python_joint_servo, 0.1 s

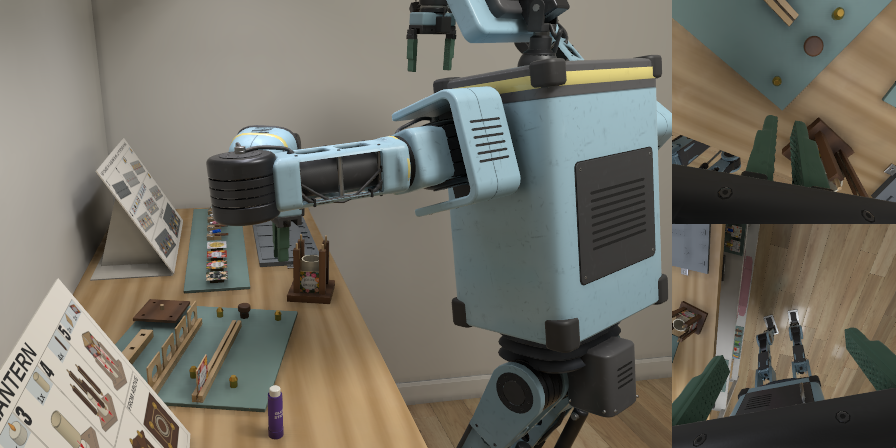R joints 134 23 -81 81 118 -115 67, 417 -113 491, 0 0 -100, 0 -100 0, 110. L joints 78 83 -70 130 85 -89 124, 319 378 146, 0 1 -100, 98 -22 0, 14. Torso joints 500. Base. Camera -634 963 578, 76 -57 -31, -60 -80 1
right.servo_j([2.345, 0.400, -1.407, 1.413, 2.067, -2.000, 1.168])
right.gripper.move(0.110)
left.servo_j([1.358, 1.451, -1.226, 2.272, 1.482, -1.551, 2.164])
left.gripper.move(0.014)
torso.move(0.500)
base.move(0.000, 0.000, 0.000)

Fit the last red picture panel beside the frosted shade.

right.servo_j([2.345, 0.400, -1.407, 1.412, 2.067, -2.000, 1.167])
left.servo_j([1.317, 1.577, -1.237, 2.282, 1.485, -1.477, 2.218])
